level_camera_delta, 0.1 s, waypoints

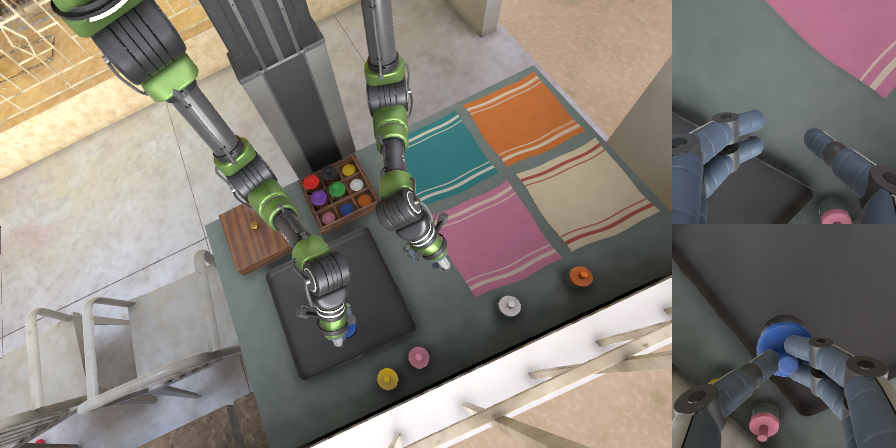R -180 954 135, 0 100 -1, 10 1 100, 4, tips 0 -11 145, 12 9 146, -12 10 147. L 34 968 294, 0 100 0, 79 0 -62, 31, tips 0 25 145, 12 -23 146, -12 -23 146. Base. Camera 1081, -19 90 38, 98 20 0

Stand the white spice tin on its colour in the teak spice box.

R510501584501504499496t500513495i500490496m500488495 L571501454500500499501t500500500i500500500m500500500 B500500500
